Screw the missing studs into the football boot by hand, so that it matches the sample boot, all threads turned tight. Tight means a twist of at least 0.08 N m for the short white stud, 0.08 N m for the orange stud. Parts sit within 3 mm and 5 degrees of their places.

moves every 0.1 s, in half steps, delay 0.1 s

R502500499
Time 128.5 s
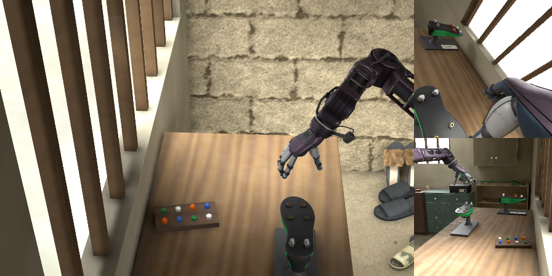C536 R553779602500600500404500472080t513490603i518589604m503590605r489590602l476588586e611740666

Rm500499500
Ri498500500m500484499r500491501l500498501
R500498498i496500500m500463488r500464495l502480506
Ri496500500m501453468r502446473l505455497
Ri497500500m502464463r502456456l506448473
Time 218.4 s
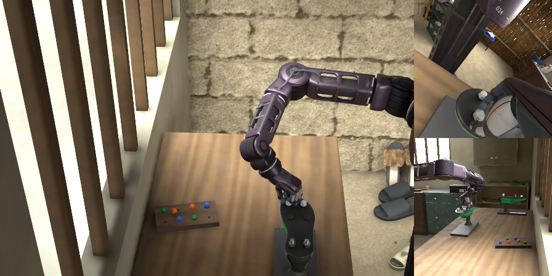C536 R547817616501600500596499473012t513522605i513557605m506536562r492534555l482533550e553755674

R504500499500474500500e500462463
R505500497500450500500t499506500i500494500e507422419
R501498496500450502500t500501499i500494500e512422414
R500496498501464502500t500501499i500494500e513448435
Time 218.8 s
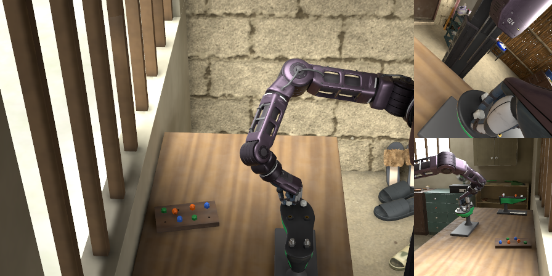C536 R547817615501600500600499500006t512525605i513552606m506536562r492534555l482533550e554744662

R501496502500480500500t501507498i501495498
R501498502500492500500t501516495i502488495m500500498r500500498l500500498e504490484
Rt503524492i504481491m500500497
R502498500502502500500t503524491i504478490r500500497
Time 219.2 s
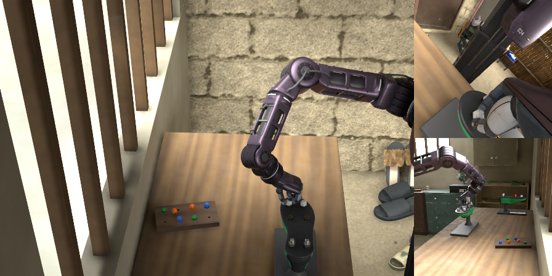C536 R547817615501600500600499509003t512528604i515551606m506536561r492534554l482533549e556740657

R504498501500522500500m500500497l501500498e496508524
R503498503500546500500t507521491i498478489m500500497r500500498e493518554
R504498501500578500500i501478490r500500498l501500498e493532591
R504500499500604500500t510522491m500500497r499500498l500500498e500544621
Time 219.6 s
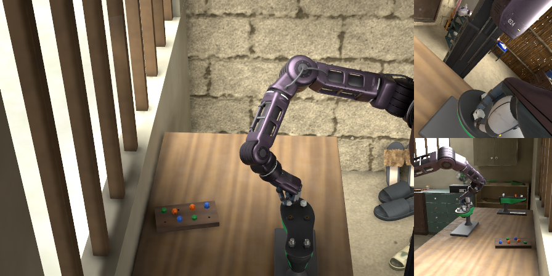C536 R547817616501600501597500477002t509529604i515550605m506536557r492534551l483533547e555743667

R504500499500618500500e512550632
R504498501500620500500i504479491m500500497r500500498l500500498e524550625
R504498501500614500500e529542603
R504498501500604502500
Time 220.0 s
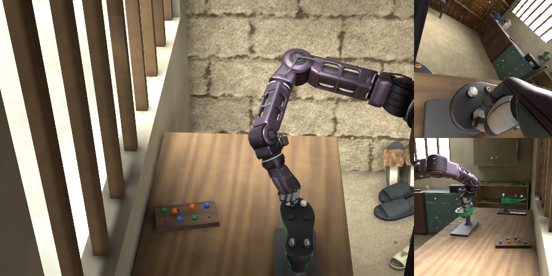C536 R547817616501600501546501411002t513528604i513551605m506536554r492534549l482533545e558753692

R504498501500594502500t505522491i504478490m500501499r500501498l500501499
R504500499498584500500e520490538
R506500499498576500500e513512530
R506500499500576500500e508528520
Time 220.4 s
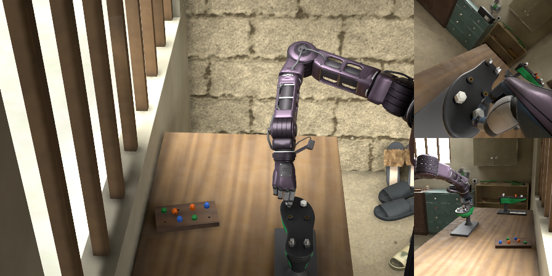C536 R547817616501600500492500400003t513529604i514551606m506537553r492535548l482534544e562751699

R507500497502582500500e500540508
R504498499500588500500m500501499r499501499l500501499
R504498499500598502500
R505498497501610502500
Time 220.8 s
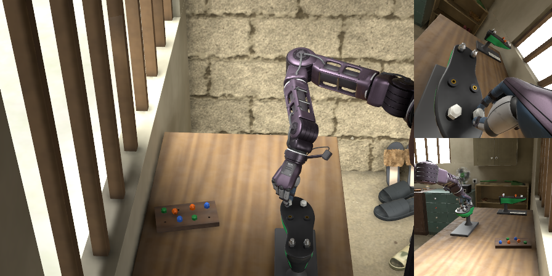C536 R547817616501600499429500430003t512529604i514551606m506538553r491535547l482535543e561758699

R505498495502612500500e461468403
R508500494502604500500e470410376
R505500497502602500500t507521492r500501500e491372354
R502498500503610503500e512378345
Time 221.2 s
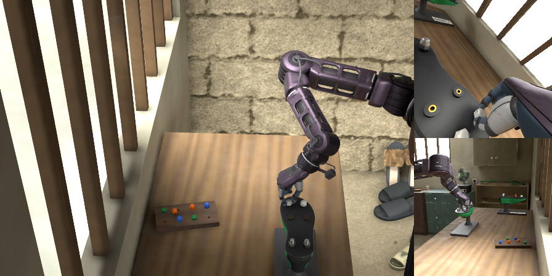C536 R547817616501600498400501500003t510530604i514552606m506538552r491536547l482535543e556743675

R502496500505618503500e525412352
R502498500504622501500e533440368
R502498499502614500500e538454390
R500496498502574500500e529472429
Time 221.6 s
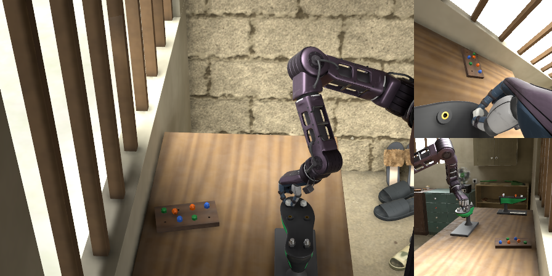C536 R547817616500600499427501569003t513529604i514551606m506538552r491536547l482535543e560731653

hold
R500498498502504500500
hold
Rt505517494i502482493
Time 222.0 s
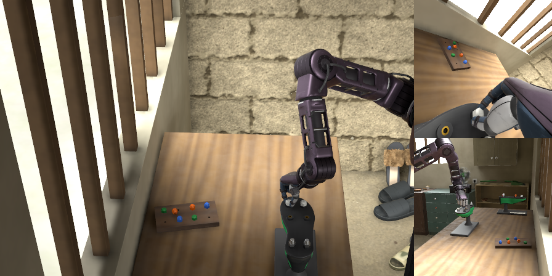C536 R547817616500600500444500583003t513529605i514551606m506538552r491536547l482535543e563727644

R500498498500496500500t501506498i500494498
R500498498500490500500t500499500i500501500
R500498498500478500500t500497500i500503500
R502498500502462500500t500495500i500504500
